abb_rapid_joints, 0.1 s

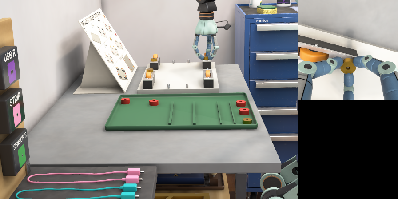R joints 33 22 105 9 43 -120, 384 -257 830, 1 -1 -100, 14 99 -1, 22, tips 0 -19 145, 16 9 146, -16 10 146. Torso joints 159. Base. Camera 217 1754 1238, 19 -94 -28, -98 -19 -4
MoveAbsJ [32.7,21.7,105.4,8.6,43.3,-120.2], vmax, fine, tool0;
g_MoveTo 21.7;
Set_thumb [0.0,-18.8,145.5];
Set_index [16.2,8.7,145.6];
Set_middle [-16.3,10.3,145.8];
Set_torso [159.4];
Set_base [0.0,0.0,0.0];

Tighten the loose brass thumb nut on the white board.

MoveAbsJ [32.7,21.5,105.7,8.6,42.8,-90.2], vmax, fine, tool0;
g_MoveTo 6.7;
Set_thumb [0.0,-10.8,141.5];
Set_index [4.2,2.7,139.6];
Set_middle [-5.3,2.3,139.8];
Set_base [0.0,-0.2,0.0];
